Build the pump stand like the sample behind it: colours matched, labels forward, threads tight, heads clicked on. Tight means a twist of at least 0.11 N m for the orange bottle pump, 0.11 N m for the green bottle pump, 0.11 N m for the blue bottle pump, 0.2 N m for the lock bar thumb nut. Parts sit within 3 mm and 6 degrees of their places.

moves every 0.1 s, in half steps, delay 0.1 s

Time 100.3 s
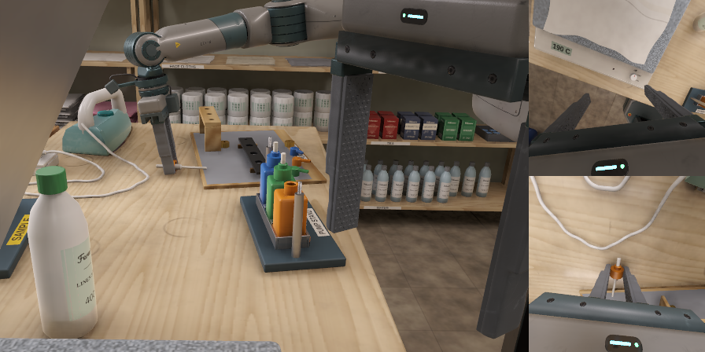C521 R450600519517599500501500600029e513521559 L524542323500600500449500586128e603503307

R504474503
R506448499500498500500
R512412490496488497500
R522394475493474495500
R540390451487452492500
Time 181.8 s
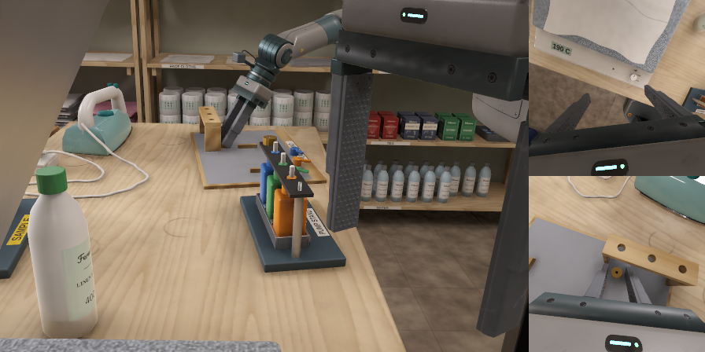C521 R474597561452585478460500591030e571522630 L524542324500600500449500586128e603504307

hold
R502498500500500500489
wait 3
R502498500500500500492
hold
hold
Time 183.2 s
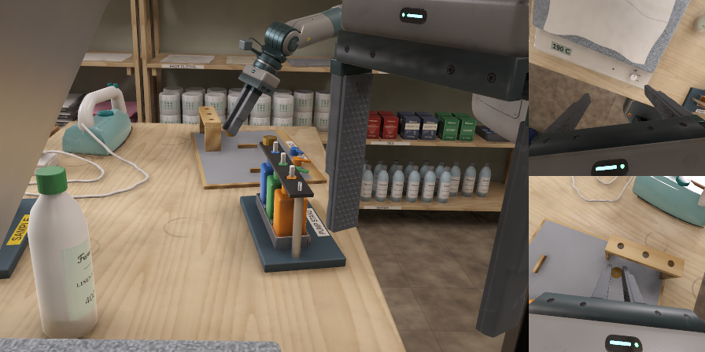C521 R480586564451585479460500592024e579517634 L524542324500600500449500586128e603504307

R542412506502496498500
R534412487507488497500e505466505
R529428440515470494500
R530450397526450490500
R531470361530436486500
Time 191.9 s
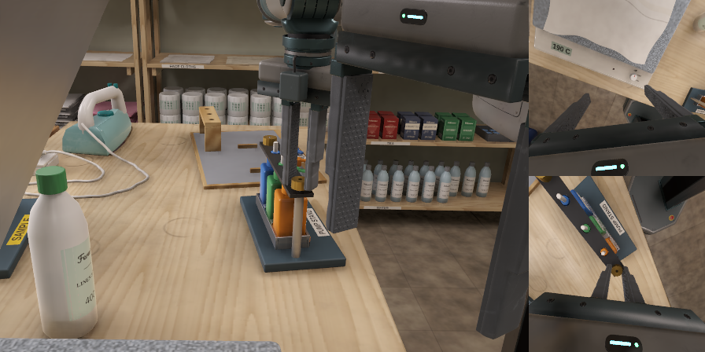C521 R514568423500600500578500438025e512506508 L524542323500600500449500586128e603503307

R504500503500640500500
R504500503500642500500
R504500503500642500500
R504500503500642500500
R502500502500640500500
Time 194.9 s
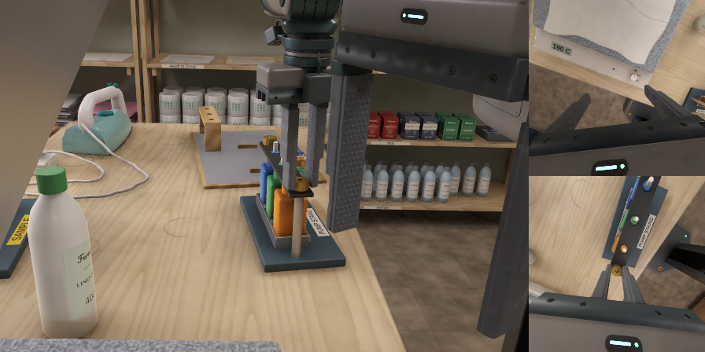C521 R514568423500600500593500537025e512502508 L524542323500600500449500586128e603503307

hold
hold
R504498503500494500500
R504498503500462500500
R504498503500422500500
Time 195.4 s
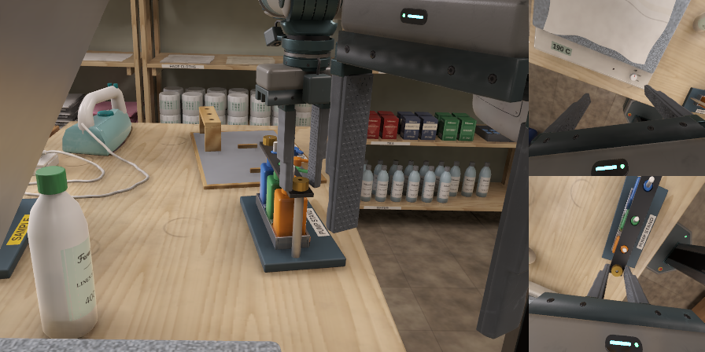C521 R514569423500600500591500541034e512503508 L524542323500600500449500586128e603503307

R502496502500386500500
R502496502500370500500
R502498502500364500500e501516494
R502498502498362500500
R502498502498362500500
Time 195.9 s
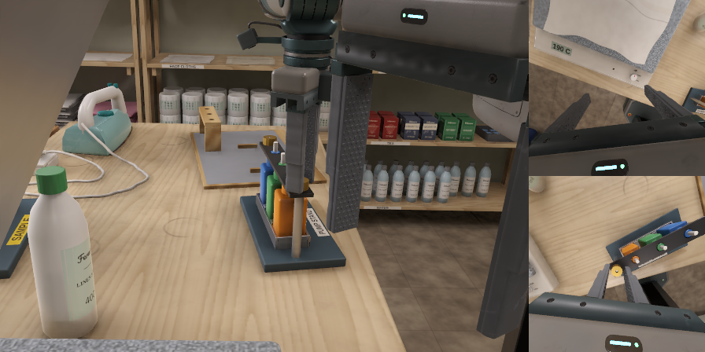C521 R514569423500600501533499594034e512503508 L524542323500600500449500586128e603503307

R502498502498362500500
R502498502500362502500
R502498502500362502500
R504498503500360502500
R504498503500360500500
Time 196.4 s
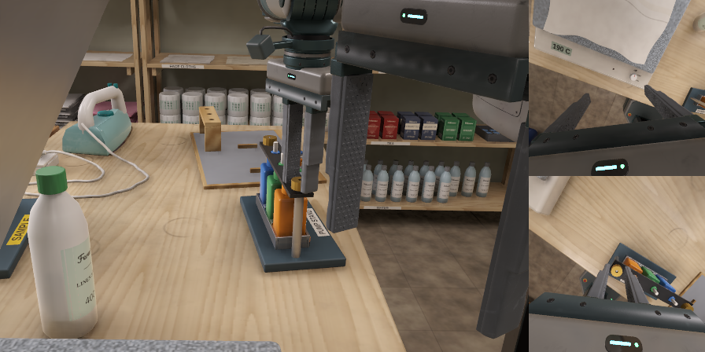C521 R514569423500600500437500578034e512505508 L524542323500600500449500586128e603503307

R502498502500362500500
R502498502500362500500
R502498502498362500500
R502498502500362500500
R502498502500362500500
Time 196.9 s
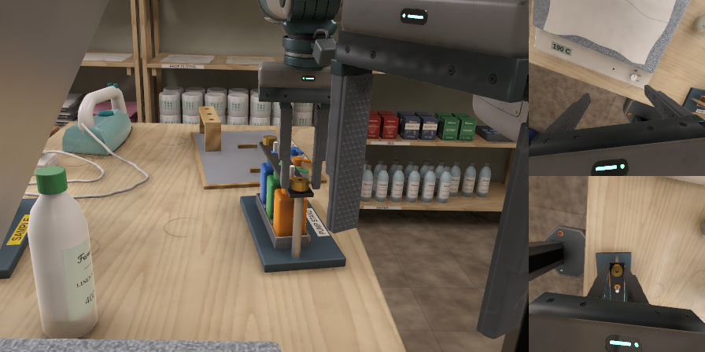C521 R514569423500600500401500487034e512505508 L524542323500600500449500586128e603503307

R502498502500362500500
R502498500500360500500
R502496502500360500500
R504496503500362500500
R504496503500362500500
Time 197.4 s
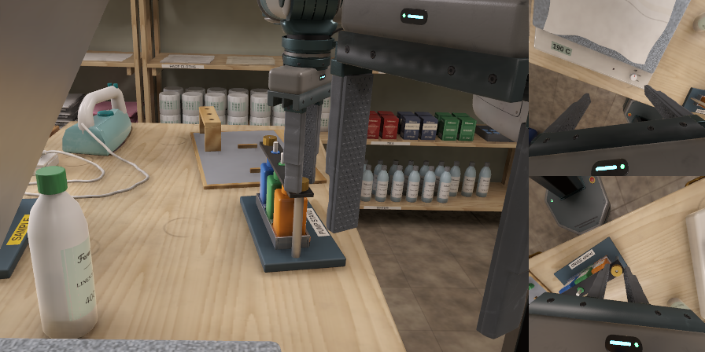C521 R514568423500600500459500409034e512505508 L524542323500600500449500586128e603503307

R504498503500362500500e501514492
R502498502500362500500
R502498502500366500500
R502498500498374500497
R502498500500410500500
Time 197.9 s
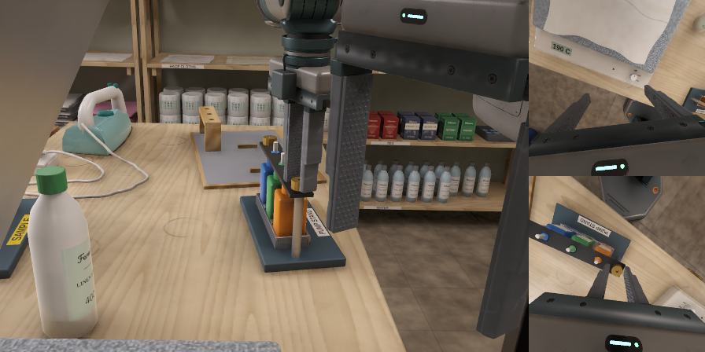C521 R514568423500600500555500417032e512507508 L524542323500600500449500586128e603503307

R502498502500452500487
R502498502500484500500
R504498503500500500500
R504498503500524500500
R504498503500554500500
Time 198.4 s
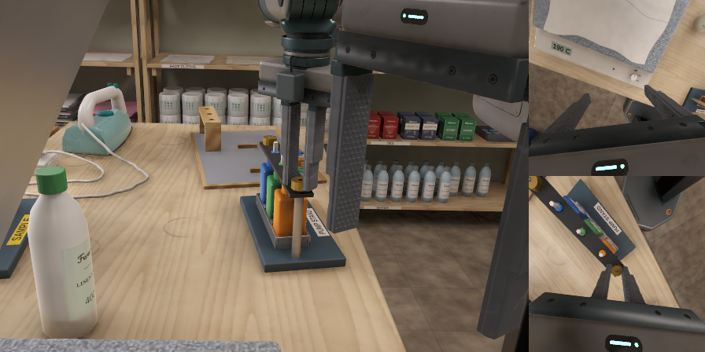C521 R514568423500600500576500435025e512507508 L524542323500600500449500586128e603503307

R504498503500592500490
R504498503500620500500
R504498503500636500500
R504498503500640500500
R504498503500640500500
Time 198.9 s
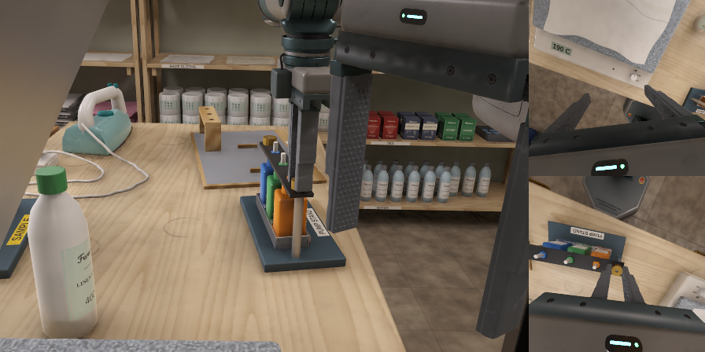C521 R514568423500600500503500400024e512506508 L524542323500600500449500586128e603503307

R504498503500640500500
R504498503500640500500
R504498503500640500500
R502498500500640500500
R502498500500640500500
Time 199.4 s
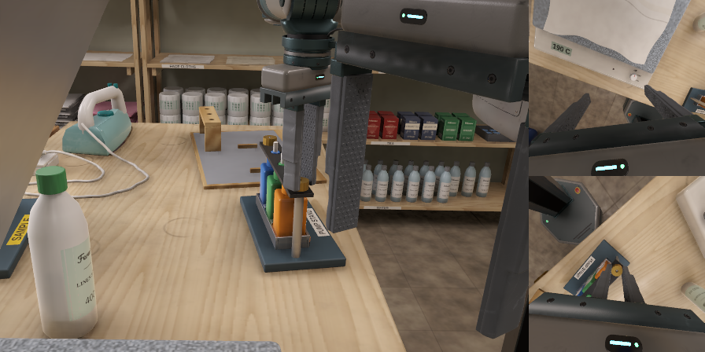C521 R514568423500600500416500446024e512506509 L524542323500600500449500586128e603503307

R502498500500640500500
R502498500500640500500
R502498500500640498500
R502498500500640500500
R502498500500642500500
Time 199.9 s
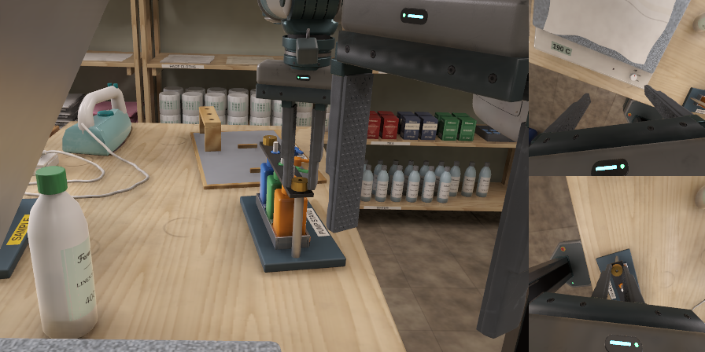C521 R514568423500600500410500544024e512505508 L524542323500600500449500586128e603503307

R502498500500642500500
R502498500500640500500
R502498502500640500500
R502498502500640500500
R502498502500640500500
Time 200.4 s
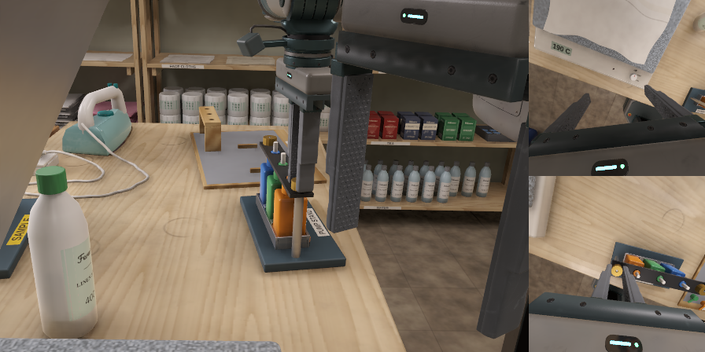C521 R514569423500600500492500600024e512504508 L524542323500600500449500586128e603503307

R502498502500640500500
R502498502500642500500
R502498502500640500500
R502498502500622500500
R502498502500598500500
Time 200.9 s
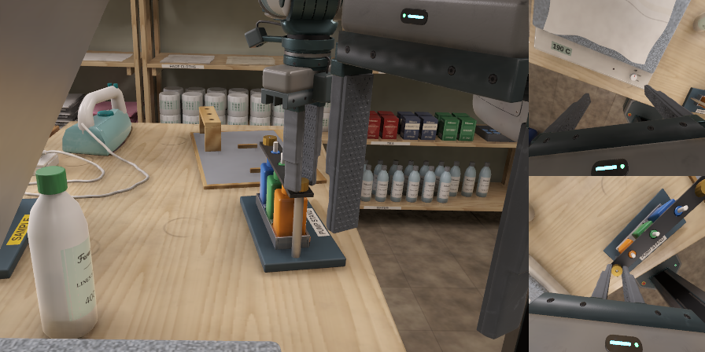C521 R514569423500600500575500567024e512503508 L524542323500600500449500586128e603503307

R502498502500560500500
R502498502500530500500
hold
hold
hold
